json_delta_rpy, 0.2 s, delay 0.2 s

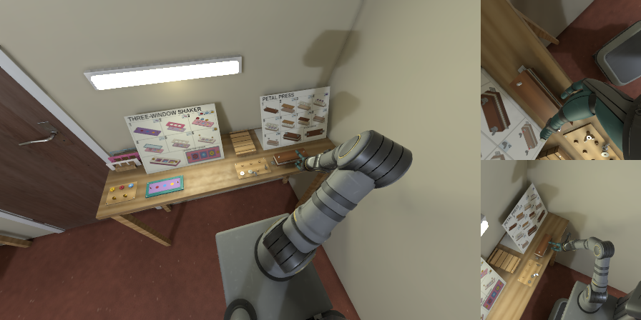R 430 -275 900, 96 3 -29, -29 -6 -96, 47, tips 12 -4 103, 13 76 102, 5 36 63. Base. Camera 12 138 1543, 59 -16 -79, -26 -96 0

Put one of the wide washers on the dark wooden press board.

{"arm": {"position": {"x": 0.7, "y": 9.0, "z": 1.5}, "rotation": {"roll": -4.9, "pitch": 0.2, "yaw": 6.2}, "grip": 0.40, "thumb": {"thumb_x": 0.0, "thumb_y": 2.6, "thumb_z": -2.8}, "index": {"index_x": 0.6, "index_y": -3.3, "index_z": 0.0}}}
